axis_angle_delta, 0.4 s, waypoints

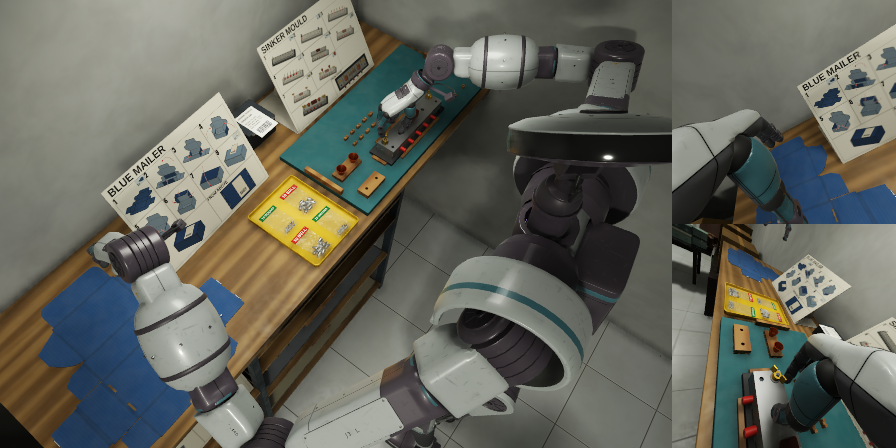R 498 -452 90, 0 1 -100, 69 73 1, 22, tips 22 30 153, 22 91 155, 9 54 93. L 729 371 264, 0 0 -100, -100 0 0, 119, tips 21 13 152, 30 -130 154, 6 -130 154. Base. Camera 91 633 1342, 26 -47 -84, -86 -52 3

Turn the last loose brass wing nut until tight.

right position: -2.9 0.1 -0.1; rotation: -0.90 -0.17 -0.40 0.1; gripper: 1.9; thumb: 0.0 -0.1 0.0; index: 0.0 -0.7 -0.1; middle: 0.0 0.0 0.0
left position: 0.0 0.0 0.0
base: 0.0 0.0 0.0
